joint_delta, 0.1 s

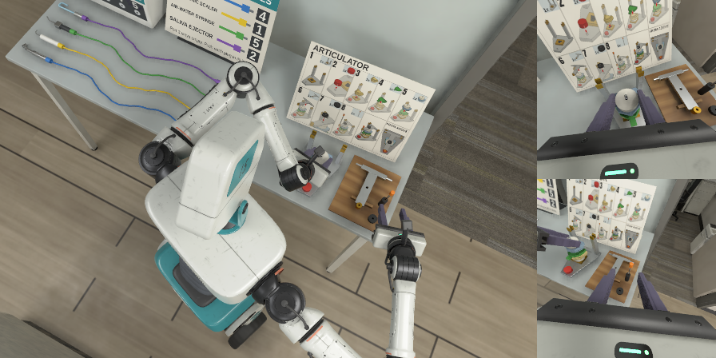R joints 101 90 -96 129 -90 44 5, 474 -260 205, 62 45 -64, 59 -81 0, 52. L joints 101 8 -106 116 -126 95 122, 476 18 126, 70 13 -70, 19 -98 0, 50. Torso joints 383. Base. Camera -90 -255 1426, 28 24 -93, 74 -67 5

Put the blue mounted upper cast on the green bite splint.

L495496491503488504510490 B500500500
